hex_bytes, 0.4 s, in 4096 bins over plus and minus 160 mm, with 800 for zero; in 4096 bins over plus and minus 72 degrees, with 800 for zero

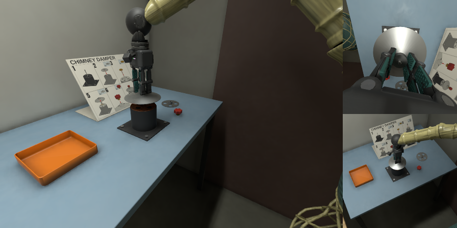R -111 197 615, 0 100 0, -71 0 70, 30. Camera 375, 1 45 89, 100 -3 0

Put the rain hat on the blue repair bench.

7FD808650800800800D43
